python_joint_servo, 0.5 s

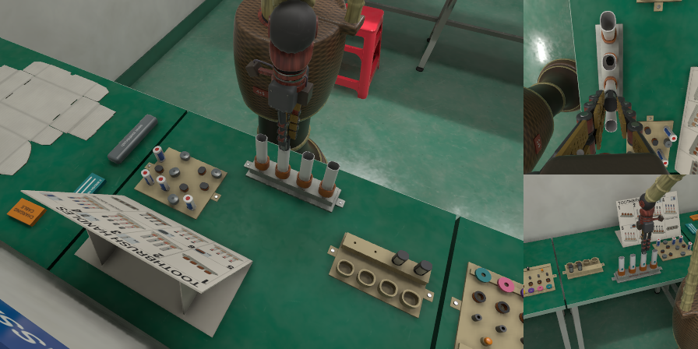R joints -27 3 38 104 0 36 -67, 443 215 203, -1 0 -100, 100 7 -1, 19. Torso joints 298. Base. Camera 895 424 787, -47 -29 -84, -50 86 -2
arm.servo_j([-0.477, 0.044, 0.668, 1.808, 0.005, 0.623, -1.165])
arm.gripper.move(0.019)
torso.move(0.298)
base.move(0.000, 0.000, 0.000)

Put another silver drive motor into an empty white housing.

arm.servo_j([-0.479, 0.057, 0.684, 1.807, 0.004, 0.589, -1.163])
arm.gripper.move(0.009)
